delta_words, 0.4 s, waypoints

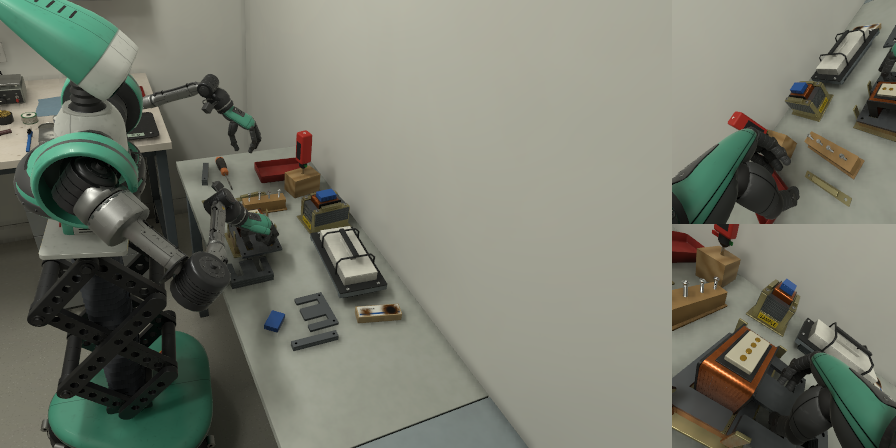R -149 952 1172, 1 100 10, 91 -5 41, 35, tips 15 23 124, 24 73 125, 6 73 125, -10 42 56, -22 41 50. L -233 811 1484, 1 100 0, -100 1 3, 29, tips 15 -25 124, 21 -69 126, 4 -69 125, -12 -70 122, -28 -72 109. Base. Camera 1005, 5 59 80, 100 -8 0

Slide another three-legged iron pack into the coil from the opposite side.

R left 6 up 4 away 13 tipaway 0 close 14t502518495i499490498m500492497r500499501l501500500 L right 0 ccw 1 open 1t500499499i500500500m500499500r500500500l500499500 B500500500
